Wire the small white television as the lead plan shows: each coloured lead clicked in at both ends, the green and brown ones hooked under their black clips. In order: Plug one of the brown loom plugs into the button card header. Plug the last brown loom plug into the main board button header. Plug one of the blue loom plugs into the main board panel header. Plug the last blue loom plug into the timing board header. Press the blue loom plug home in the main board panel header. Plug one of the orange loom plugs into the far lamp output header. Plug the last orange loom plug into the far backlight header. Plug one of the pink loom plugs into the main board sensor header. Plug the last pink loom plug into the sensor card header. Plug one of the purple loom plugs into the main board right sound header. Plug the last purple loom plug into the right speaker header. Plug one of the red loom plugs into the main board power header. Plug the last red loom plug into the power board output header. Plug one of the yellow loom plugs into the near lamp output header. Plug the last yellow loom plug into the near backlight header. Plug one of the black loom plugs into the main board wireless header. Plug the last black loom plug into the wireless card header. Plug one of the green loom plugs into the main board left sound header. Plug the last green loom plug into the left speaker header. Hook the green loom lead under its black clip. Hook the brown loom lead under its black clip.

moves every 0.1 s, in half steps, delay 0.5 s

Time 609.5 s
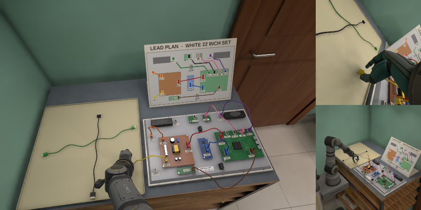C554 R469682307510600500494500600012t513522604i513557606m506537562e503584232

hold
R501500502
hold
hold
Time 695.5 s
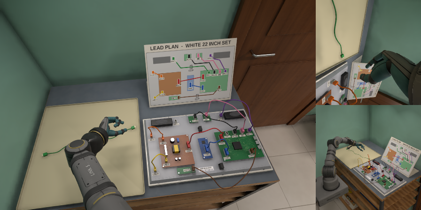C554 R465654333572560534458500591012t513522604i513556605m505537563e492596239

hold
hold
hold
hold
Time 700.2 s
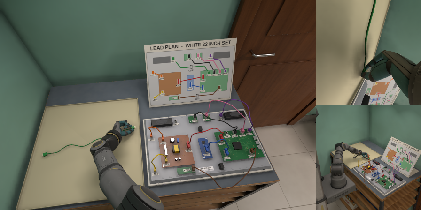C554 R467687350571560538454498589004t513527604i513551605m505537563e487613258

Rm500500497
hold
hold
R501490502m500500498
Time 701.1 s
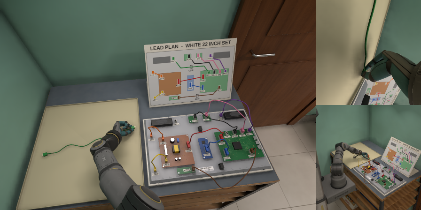C554 R467687350571560538454498589002t513529604i513550605m505537556e487613258

hold
hold
hold
hold
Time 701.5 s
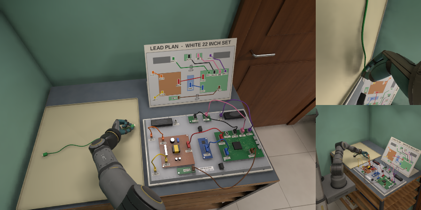C554 R467683350571560538454498589002t513529604i513550605m505537554e488610258

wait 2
R489458493496506512500t501511496i502490496m500501499
R476416487491512524500i502489496
R464380480489518535500t501512496
R463372478488520538500
R469370479488520538500
R479370480487518536500
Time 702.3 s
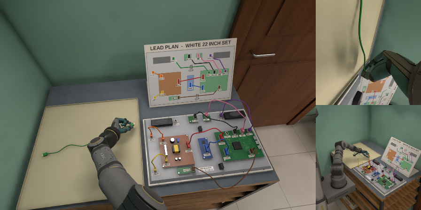C554 R467680350571560538454498589002t513529604i513550605m505537553e488608257

R495368484487518536500
R508368486489518535500
R517368490489518535500
R519370488488518533500
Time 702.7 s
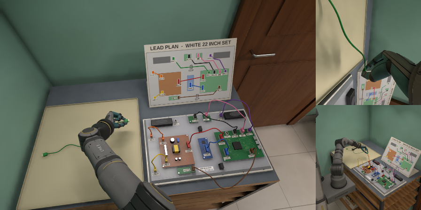C554 R461663346561574528463496593002t513529604i513550605m505538552e495597256

R524382493488516531500
R526396493491514527500
R533412496492512521500
R536424497493510519500
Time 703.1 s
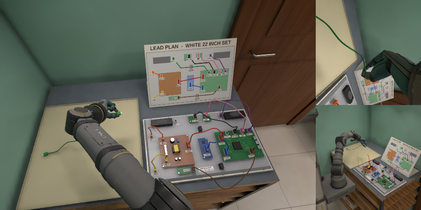C554 R459642343546587517474495596002t513529604i513550605m505538552e502588255

R538432500494510518500
R538436500495508515500
R532442502496508512500
R524448501
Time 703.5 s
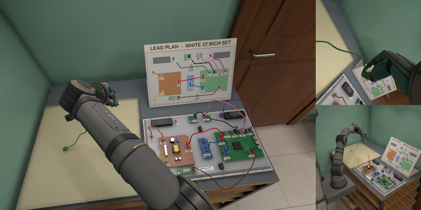C554 R462623341532595508483497599002t513529604i513550605m505538552e508583255

R517458501
R514464501
R512466500
R513468502
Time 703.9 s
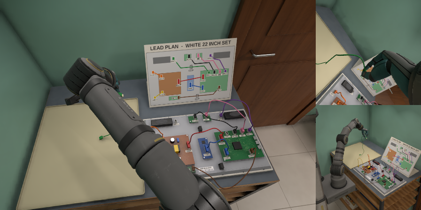C554 R466613341523597504488499599002t513529604i513550605m505538552e512580255

R508478502
hold
R503496501
hold
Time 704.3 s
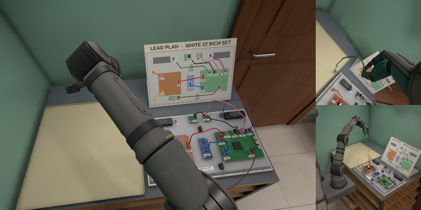C554 R469605341520598503490499600002t513529604i513550605m505538552e513580255

hold
Rt502511496
hold
hold
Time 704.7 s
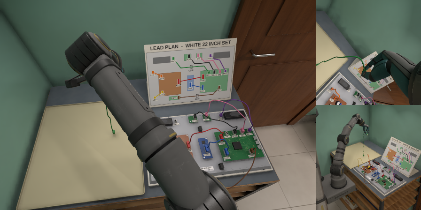C554 R471601341520598503490499600002t513529604i513550605m505538552e513581256

hold
hold
hold
hold
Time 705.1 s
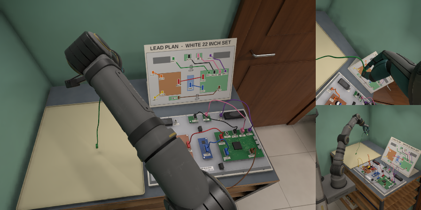C554 R471601341521598503490499600002t513529604i513550605m505538552e513581256

hold
R503498501499500503500
hold
hold
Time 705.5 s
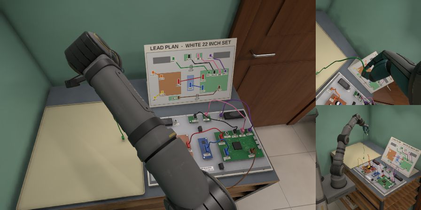C554 R471601341521598503490499600002t513529604i513550605m505538552e513581256

R503500501500500500500
hold
hold
hold
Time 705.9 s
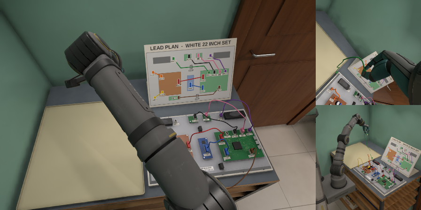C554 R471601341520598502490499600002t513529604i513550605m505538552e513581256

hold
hold
hold
hold
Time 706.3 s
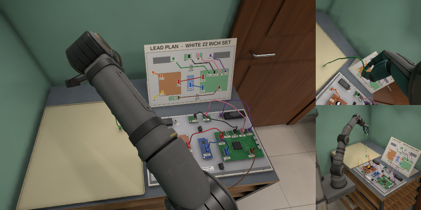C554 R471601341520598502490500600002t513529604i513550605m505538552e513581256

hold
hold
hold
hold
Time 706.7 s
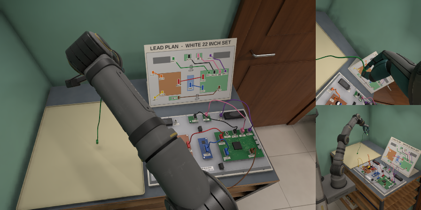C554 R471601341520598502490499600002t513529604i513550605m505538552e513581256

hold
hold
hold
hold
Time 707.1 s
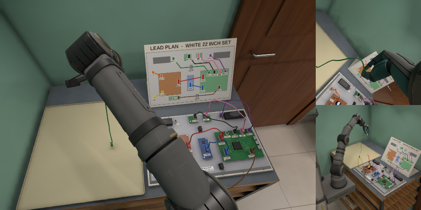C554 R471601341520598502490499600002t513529604i513550605m505538552e513581256

hold
hold
hold
hold
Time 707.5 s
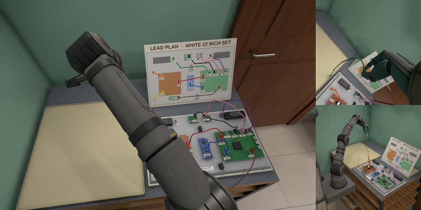C554 R471601341520598502490499600002t513529604i513550605m505538552e513581256

hold
hold
hold
hold
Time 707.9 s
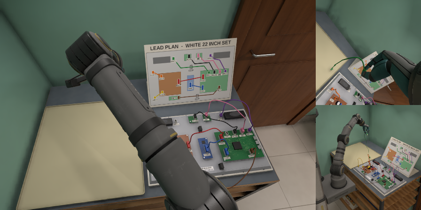C554 R471601341520598502490499600002t513529604i513550605m505538552e513581256

hold
hold
hold
hold
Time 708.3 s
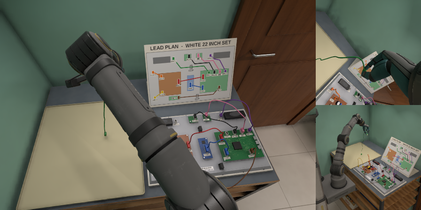C554 R471601341520598502490499600002t513529604i513550605m505538552e513581256

hold
hold
hold
hold
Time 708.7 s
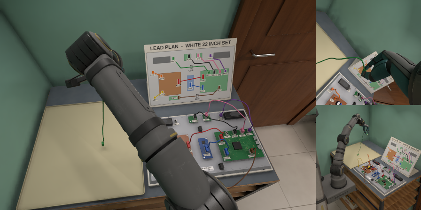C554 R471601341520598502490499600002t513529604i513550605m505538552e513581256

hold
hold
hold
hold
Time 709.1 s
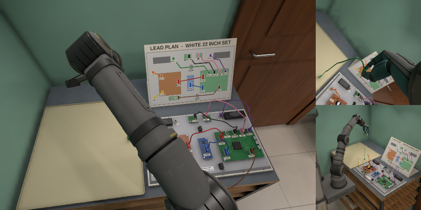C554 R471601341520598502490499600002t513529604i513550605m505538552e513581256

hold
hold
R503498501
hold
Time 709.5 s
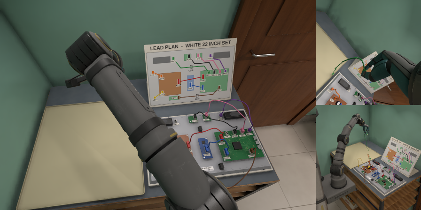C554 R471601341520598502490499600002t513529604i513550605m505538552e513581256

hold
hold
hold
hold
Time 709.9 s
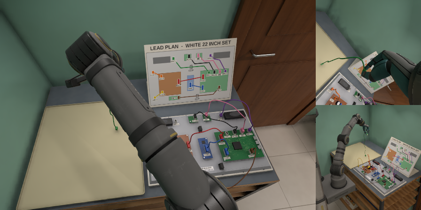C554 R471601341520598502490499600002t513529604i513550605m505538552e513581256

hold
hold
hold
hold
